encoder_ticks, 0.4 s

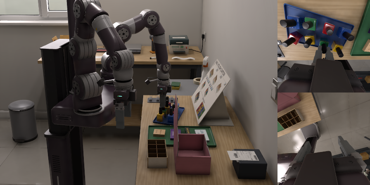R joints 41 -8 15 123 0 50 -41, 258 -359 291, 0 0 -100, 0 -100 0, 94. L joints 30 17 39 113 1 11 -34, 305 331 80, 0 -1 -100, -4 -100 1, 16. Torso joints 768. Base. Camera 558 -1494 821, -20 92 -34, 98 21 -1
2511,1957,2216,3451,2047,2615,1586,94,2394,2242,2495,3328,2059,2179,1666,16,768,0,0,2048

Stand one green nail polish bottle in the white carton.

2511,1957,2216,3451,2047,2615,1585,94,2393,2170,2453,3367,2055,2252,1671,0,768,0,0,2048
